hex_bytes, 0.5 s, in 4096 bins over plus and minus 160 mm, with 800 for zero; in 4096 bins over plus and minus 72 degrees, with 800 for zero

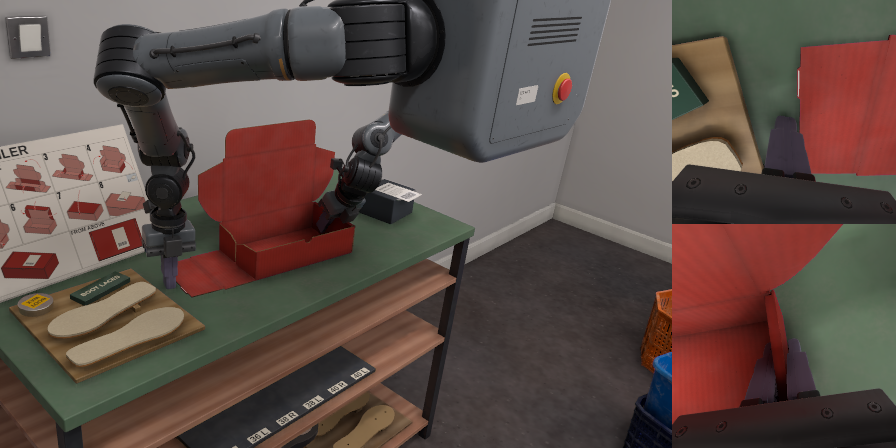R 37 677 1440, -34 83 44, 79 -1 62, 13. L -276 696 1150, 0 100 0, 90 0 44, 0. Base. Camera 707, 4 42 91, 100 -9 0

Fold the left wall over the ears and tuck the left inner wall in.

800800800800800800FFF80087D7E180F8307F5FFF800800800
